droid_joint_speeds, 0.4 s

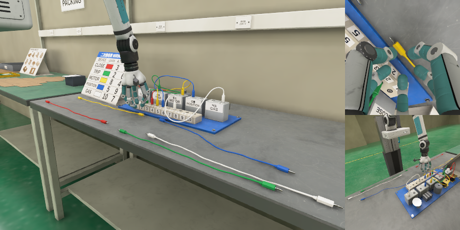R joints -4 59 99 -12 14 -73, 613 29 60, 16 -4 -99, 4 100 -3, 38, tips 0 -27 147, 26 -9 147, 16 22 147, -16 22 146, -26 -9 147. Torso joints 852. Camera -80 -672 302, 77 57 -29, 59 -80 2

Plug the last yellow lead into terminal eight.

[0.03, 0.21, -0.14, 0.31, -0.07, -0.34, 0.76, 0.000, 0.000, 0.000, 0.000, 0.000, 0.000, 0.000, 0.000, 0.000, 0.000, 0.000, 0.000, 0.000, 0.000, 0.000, 0.001]
